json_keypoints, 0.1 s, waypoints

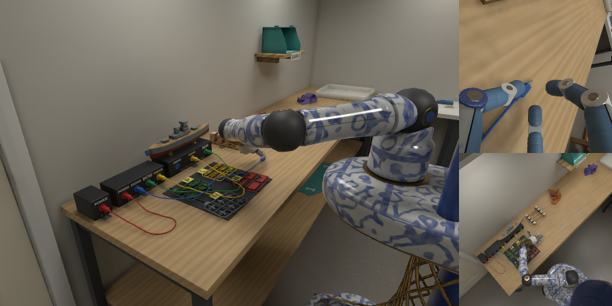R 540 -123 59, 0 -82 -57, -86 -28 42, 30, tips 0 -23 147, 20 11 147, -20 11 146. Base. Camera 49 826 514, 51 -76 -41, -83 -55 0
{"arm": {"points": [540.5, -24.4, 127.1, 561.5, -116.2, 48.7, 518.7, -130.4, 69.5], "thumb": [0.0, -23.0, 146.8], "index": [19.8, 11.2, 146.7], "middle": [-20.0, 10.9, 146.3]}, "base": [0.0, 0.0, 0.000]}

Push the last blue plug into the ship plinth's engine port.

{"arm": {"points": [538.6, -28.0, 122.6, 560.6, -119.7, 44.3, 517.4, -134.2, 65.3], "thumb": [0.0, -22.6, 146.5], "index": [20.4, 11.9, 145.8], "middle": [-20.6, 11.0, 146.2]}, "base": [0.4, 0.0, -0.001]}
